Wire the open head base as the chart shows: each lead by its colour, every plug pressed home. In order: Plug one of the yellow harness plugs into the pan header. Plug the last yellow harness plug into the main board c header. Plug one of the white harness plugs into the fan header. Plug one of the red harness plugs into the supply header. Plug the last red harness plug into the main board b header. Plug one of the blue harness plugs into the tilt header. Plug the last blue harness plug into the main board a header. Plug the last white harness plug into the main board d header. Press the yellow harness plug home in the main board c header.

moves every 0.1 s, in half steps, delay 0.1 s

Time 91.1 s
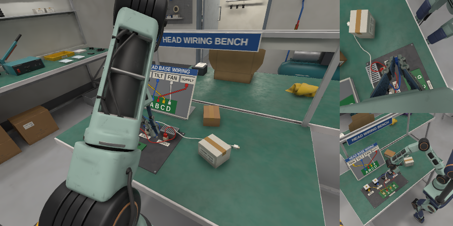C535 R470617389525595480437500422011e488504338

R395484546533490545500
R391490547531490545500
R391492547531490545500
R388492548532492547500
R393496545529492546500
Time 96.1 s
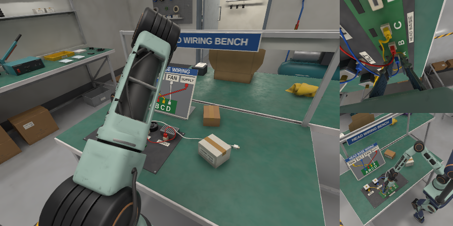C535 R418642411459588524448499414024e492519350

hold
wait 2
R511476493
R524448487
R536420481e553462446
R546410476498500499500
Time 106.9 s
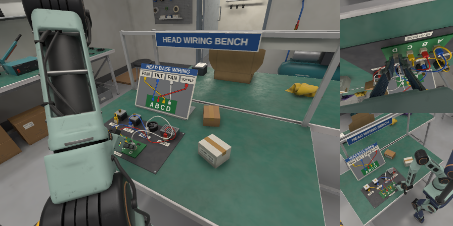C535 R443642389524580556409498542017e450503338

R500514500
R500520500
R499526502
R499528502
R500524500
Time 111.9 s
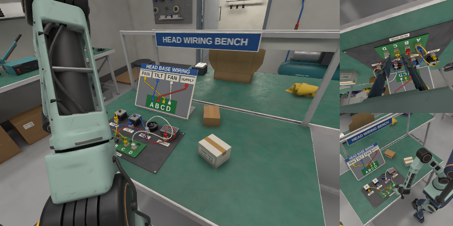C535 R428629388530581550414500551036e452499334

R506514508500500500500
R502506505
hold
hold
hold
R504514508
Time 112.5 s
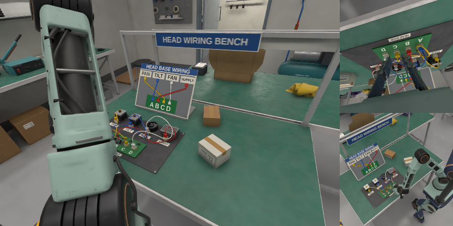C535 R429632390530581550414500551036e452502338

R509526516
R512532521
R510530520
R508528520
R507524515
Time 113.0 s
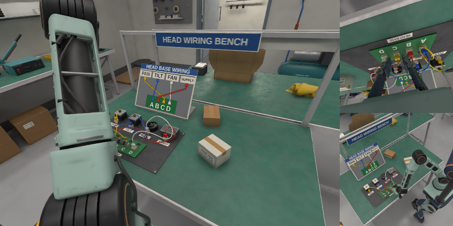C535 R431639394531581550414500552036e452507342

R507514511
hold
hold
R499500497500498500464
hold
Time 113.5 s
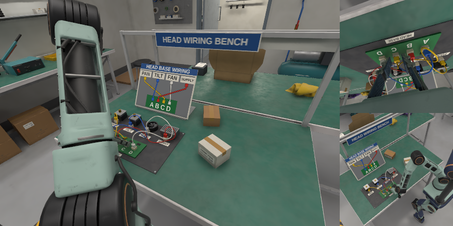C535 R433642396530581550414500551036e452509345

R500500500
hold
hold
hold
hold
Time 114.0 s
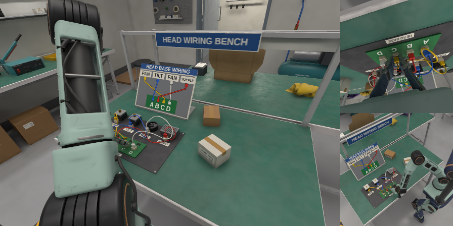C535 R433642396530581550414500551017e452509345

hold
R500506500
R500512500
R500518500
R500522500
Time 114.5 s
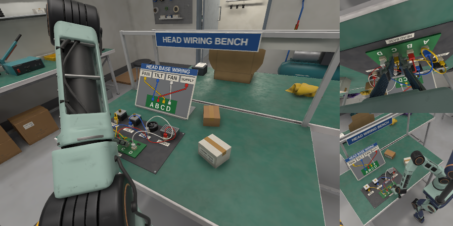C535 R433642396531580552414500551017e451510345

hold
R500522500495498502500
R502516501
R502508501
R500504500
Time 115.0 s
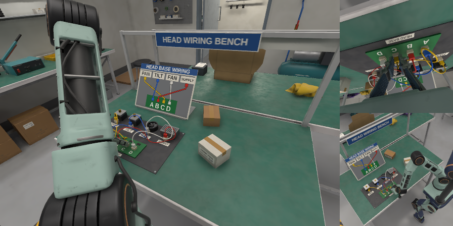C535 R433642396530580552414500550017e451510345

R500502500
hold
hold
R502502501495500502500
R501500503489500507500
R503500503487500508500
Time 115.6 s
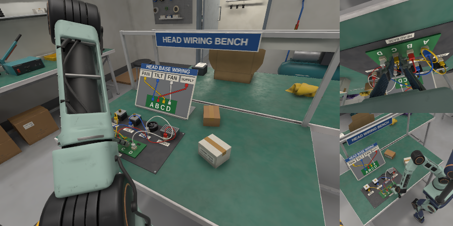C535 R433642396528583549413500550017e454508344

R502502501487500508500
R502506501
R500512500
R500518500
R500522500
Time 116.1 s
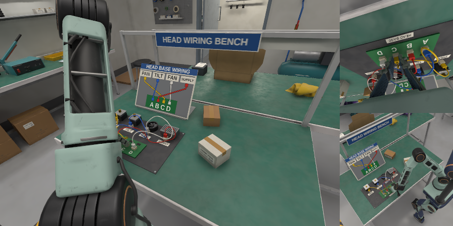C535 R433642397525587543414500550017e457508344

hold
hold
R500516500
R500508500
R500504500
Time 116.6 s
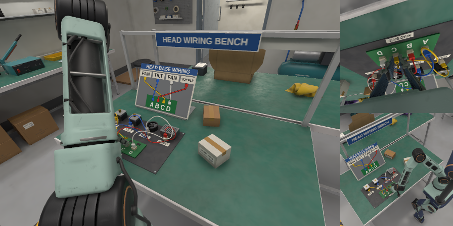C535 R433642397525587543414500550017e457507344

R501500498
hold
hold
R500500500498500499513
hold
hold
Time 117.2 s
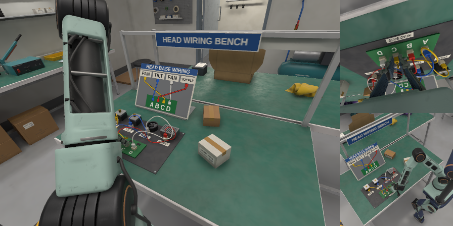C535 R433642397525587542414500550017e457507344

hold
R500500500
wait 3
R496482492
R491462482
R485440471
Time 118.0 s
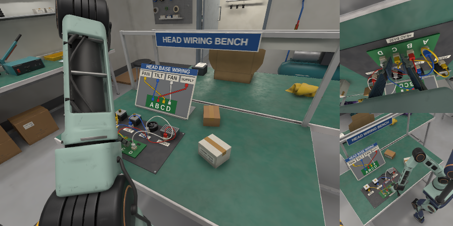C535 R433640396525587542413500550030e458506343

R482428466500500500505
R478418465
R481414464500500500519
R483416471
R487424476498500499519
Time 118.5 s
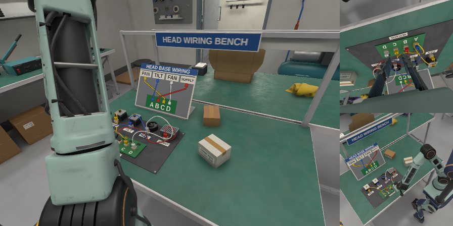C535 R428620387524587543413499550041e460493327

R491442484
R494462492
R499482497
hold
R500500500
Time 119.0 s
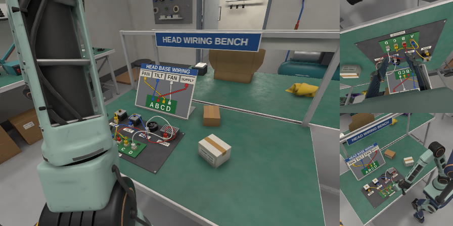C535 R425606383524587543413500550059e462486316

hold
hold
hold
hold
hold
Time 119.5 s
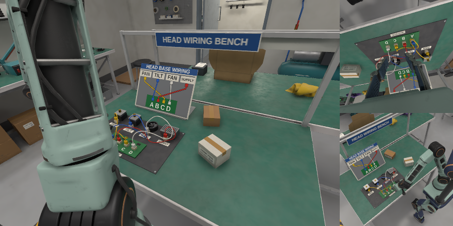C535 R425606383524587542413500550059e462486316

hold
hold
hold
hold
hold
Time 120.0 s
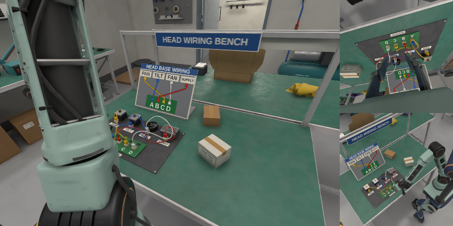C535 R425606383524587542413500550059e462486316

done
